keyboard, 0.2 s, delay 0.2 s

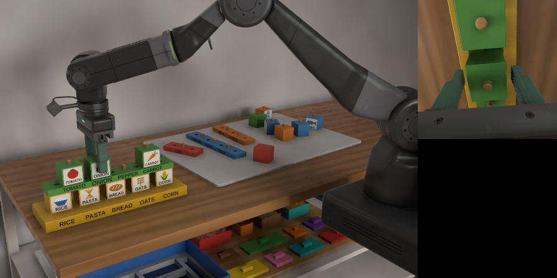R -260 424 1041, 0 100 0, -55 0 83, 60. Base. Camera 541, 0 33 94, 100 -1 0

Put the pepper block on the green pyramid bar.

> d13 r39 w20
